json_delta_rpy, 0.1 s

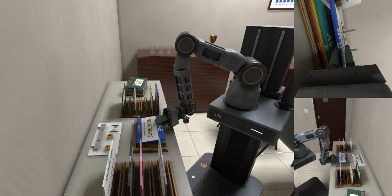R 386 -249 62, 96 -23 -16, 14 -12 98, 14. Base. Camera 908 212 569, -61 -64 -46, -72 70 -1

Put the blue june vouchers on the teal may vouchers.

{"arm": {"position": {"x": -5.1, "y": 1.4, "z": -0.1}, "grip": 0.21}}
